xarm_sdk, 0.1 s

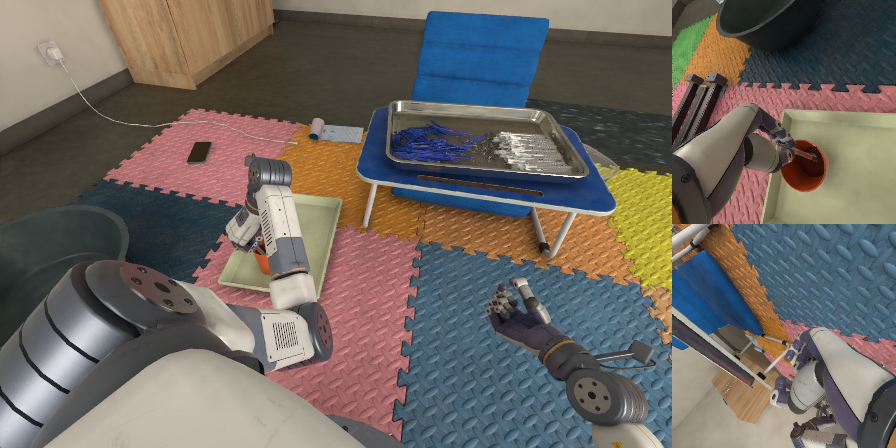R 580 44 226, 43 84 33, 28 22 -93, 15, tips 17 26 107, 17 68 108, 6 43 74, -10 40 66, -21 39 60. L 351 555 131, 20 0 -98, 92 -34 19, 0, tips 15 -37 124, 23 -51 125, 7 -53 125, -9 -41 61, -22 -40 55. Base. Head 42 46. Camera 110 54 735, 51 47 -72, 67 -74 0
right.set_servo_cartesian([580.4, 44.2, 226.2, -70.6, -7.9, -29.9])
right.set_gripper_position(129)
right.move_thumb(17.4, 26.1, 106.7)
right.move_index(17.3, 67.7, 108.0)
right.move_middle(6.4, 43.4, 74.0)
right.move_ring(-9.9, 40.1, 65.9)
right.move_little(-21.4, 38.8, 59.7)
left.set_servo_cartesian([351.4, 554.8, 131.3, 169.0, -4.2, 70.4])
left.set_gripper_position(3)
left.move_thumb(14.8, -36.6, 124.5)
left.move_index(23.3, -50.6, 125.2)
left.move_middle(6.6, -53.3, 125.2)
left.move_ring(-9.5, -40.8, 61.5)
left.move_little(-21.5, -40.1, 55.3)
base.move(0.0, 0.0, 0.0)
head.move(42.2, 46.0)

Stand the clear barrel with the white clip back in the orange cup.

right.set_servo_cartesian([580.4, 44.3, 226.4, -70.6, -7.9, -29.9])
right.set_gripper_position(135)
right.move_thumb(17.3, 25.9, 106.7)
right.move_index(17.2, 68.3, 108.0)
right.move_middle(6.4, 43.5, 74.2)
right.move_ring(-9.9, 40.0, 65.3)
right.move_little(-20.8, 38.9, 59.2)
left.set_servo_cartesian([355.1, 559.4, 133.2, 170.7, 0.0, 71.3])
left.set_gripper_position(0)
left.move_thumb(15.1, -41.3, 123.3)
left.move_index(22.7, -48.2, 124.3)
left.move_middle(6.4, -50.9, 124.2)
left.move_ring(-9.5, -40.9, 61.4)
left.move_little(-21.3, -40.1, 55.2)
base.move(0.1, -0.2, 0.0)
